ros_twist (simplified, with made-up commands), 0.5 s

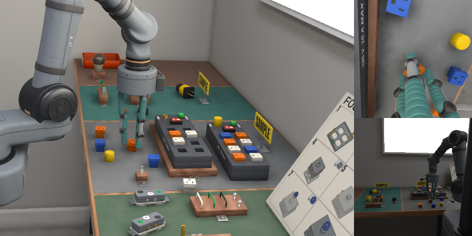R 427 174 851, 0 0 -100, -60 -80 0, 33. Base. Camera 229 -1182 1425, 21 91 -34, 98 -20 7

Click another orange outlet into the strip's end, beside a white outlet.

twist: {linear: {x: 0.013, y: -0.015, z: 0.112}, angular: {x: -0.01, y: 0.01, z: 0.52}}
gripper: {position: 0.021}
cmd_vel: {linear: {x: 0.000, y: 0.000}, angular: {z: 0.000}}
